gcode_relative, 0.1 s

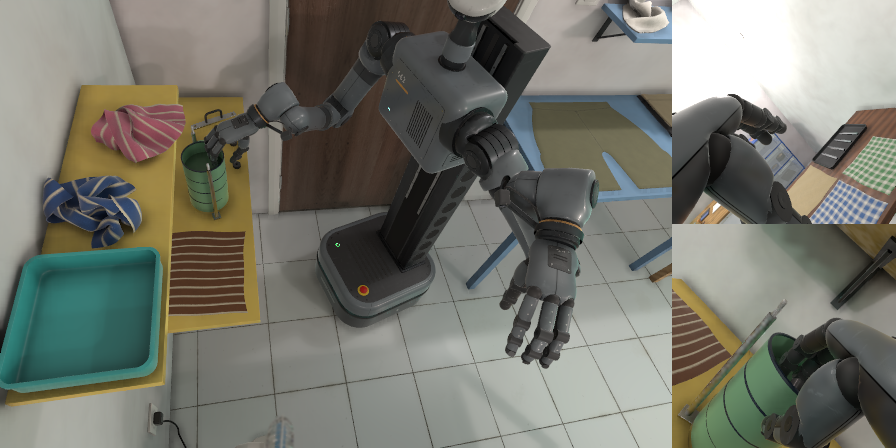R 585 -149 172, 33 -3 -94, 94 1 33, 33, tips 17 22 123, 26 75 124, 6 68 125, -15 71 121. L 357 579 469, 36 35 -86, -61 -61 -50, 96, tips 17 13 122, 29 -106 123, 6 -107 125, -18 -107 121. Base. Camera 768 619 1026, -36 -45 -82, -88 45 14

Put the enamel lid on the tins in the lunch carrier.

T1 G91 G1 X0.0 Y0.0 Z0.0 A0.0 B0.0 C0.0 S38.2
T1 M100 (index) -0.2 -0.9 -0.2
